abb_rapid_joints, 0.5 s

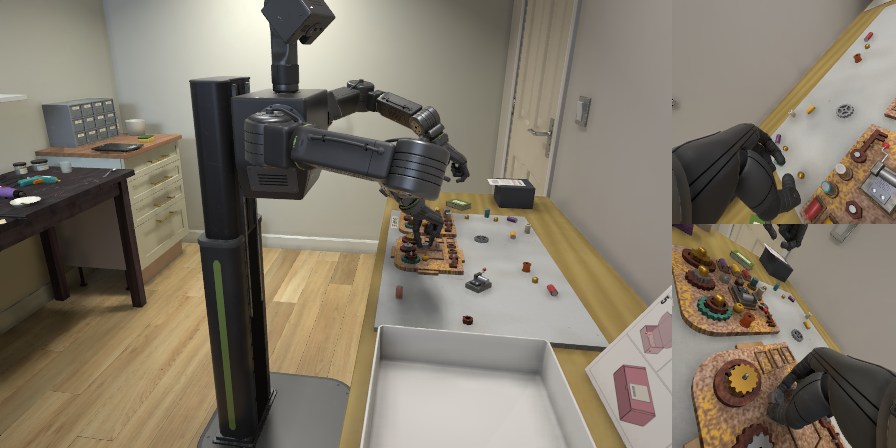R joints 87 24 -112 125 34 -67 88, 401 25 856, 0 0 -100, 87 50 0, 9, tips 13 24 105, 13 53 107, 6 38 53, -9 36 47, -18 35 43. L joints 114 75 -122 124 62 -52 50, 480 282 949, 0 -1 -100, -99 17 0, 6, tips 15 -26 90, 15 -53 91, 5 -36 62, -9 -34 55, -19 -34 49. Torso joints 692. Base. Camera 348 -1101 1314, -15 93 -35, 99 16 0
T_ROB_R: MoveAbsJ [86.9,23.9,-111.9,125.1,34.5,-66.9,88.1], vmax, fine, tool0;
T_ROB_R: g_MoveTo 9.0;
T_ROB_R: Set_thumb [13.2,23.7,105.0];
T_ROB_R: Set_index [12.8,53.0,106.7];
T_ROB_R: Set_middle [5.7,37.6,53.1];
T_ROB_R: Set_ring [-8.6,35.9,47.1];
T_ROB_R: Set_little [-18.2,34.8,42.9];
T_ROB_L: MoveAbsJ [114.0,75.4,-122.1,124.2,62.3,-51.8,49.5], vmax, fine, tool0;
T_ROB_L: g_MoveTo 6.3;
T_ROB_L: Set_thumb [14.9,-25.8,90.2];
T_ROB_L: Set_index [14.8,-53.0,91.2];
T_ROB_L: Set_middle [5.5,-36.3,62.4];
T_ROB_L: Set_ring [-8.5,-33.9,55.5];
T_ROB_L: Set_little [-18.6,-33.9,48.9];
Set_torso [692.4];
Set_base [0.0,0.0,0.0];

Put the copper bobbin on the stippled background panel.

T_ROB_R: MoveAbsJ [92.8,29.1,-109.5,117.8,45.6,-57.9,75.6], vmax, fine, tool0;
T_ROB_R: g_MoveTo 19.6;
T_ROB_R: Set_thumb [12.1,17.5,104.6];
T_ROB_R: Set_index [12.3,62.3,105.5];
T_ROB_R: Set_middle [5.7,36.2,60.5];
T_ROB_R: Set_ring [-8.5,34.0,53.6];
T_ROB_R: Set_little [-18.3,32.8,47.0];
T_ROB_L: MoveAbsJ [113.9,75.3,-122.1,124.2,62.1,-51.7,49.7], vmax, fine, tool0;
T_ROB_L: g_MoveTo 5.7;
T_ROB_L: Set_thumb [15.0,-25.6,90.1];
T_ROB_L: Set_index [14.7,-52.9,91.1];
T_ROB_L: Set_middle [5.5,-36.5,62.2];
T_ROB_L: Set_ring [-8.6,-33.9,55.6];
T_ROB_L: Set_little [-17.9,-33.6,48.2];
Set_torso [693.3];
